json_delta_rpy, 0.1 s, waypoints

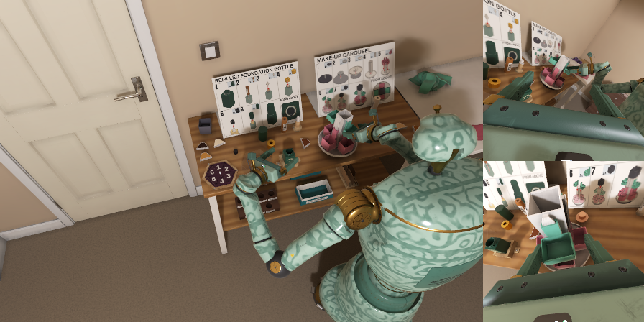R 545 -5 162, 76 21 -62, 28 -96 1, 78. L 426 361 263, 51 -86 -7, -80 -50 31, 110. Base. Camera -335 668 1338, 58 -11 -80, -25 -97 -5

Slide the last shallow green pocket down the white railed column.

{"right": {"position": {"x": 0.4, "y": -16.4, "z": 0.5}, "rotation": {"roll": 0.3, "pitch": 0.4, "yaw": 6.0}, "grip": 0.70}, "left": {"position": {"x": 0.1, "y": -0.2, "z": 0.2}}, "base": {"forward": 0.0, "left": -0.4, "turn_left": 0.0}}
